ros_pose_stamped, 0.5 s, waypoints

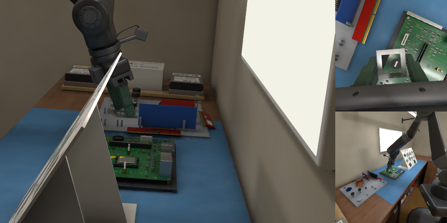R 502 -274 851, 36 -4 -93, -9 -100 1, 52. Base. Camera -111 -1315 1171, 56 79 -26, 83 -56 7
pose: {position: {x: 0.5023, y: -0.2745, z: 0.8510}, orientation: {x: 0.982, y: -0.045, z: 0.184, w: 0.014}}
gripper: {position: 0.0515}
base: {forward: 0.0000, left: 0.0000, turn_left: 0.000}

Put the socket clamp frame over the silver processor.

pose: {position: {x: 0.4390, y: -0.4052, z: 0.8377}, orientation: {x: 0.938, y: -0.258, z: 0.223, w: 0.064}}
gripper: {position: 0.0367}
base: {forward: -0.0003, left: -0.0001, turn_left: 0.001}
